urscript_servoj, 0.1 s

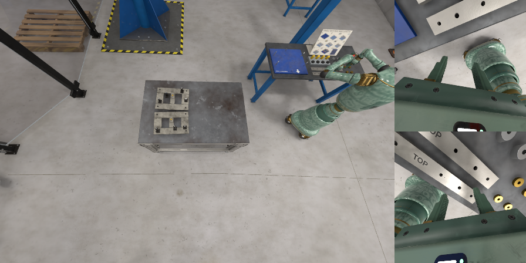R joints 64 28 -56 92 106 -131 53, 520 -167 860, 0 0 -100, 71 -70 0, 56. L joints 59 32 -58 114 116 -140 83, 431 142 872, -1 0 -100, -62 -78 0, 54. Torso joints 289. Base. Camera -616 2011 2161, 29 -8 -95, -10 -99 5
servoj([1.1116, 0.4971, -0.9815, 1.6133, 1.8556, -2.2902, 0.9242]) # right
rq_move(126) # right
servoj([1.0372, 0.5618, -1.0151, 1.9849, 2.0255, -2.4481, 1.4500]) # left
rq_move(129) # left
set_torso([0.289])
set_base([0.000, 0.000, 0.0000])

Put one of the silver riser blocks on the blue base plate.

servoj([1.1089, 0.4963, -0.9801, 1.6111, 1.8526, -2.2880, 0.9207]) # right
servoj([1.0668, 0.3928, -1.0162, 1.7955, 1.9576, -2.4574, 1.3668]) # left
set_base([0.000, 0.000, 0.0001])
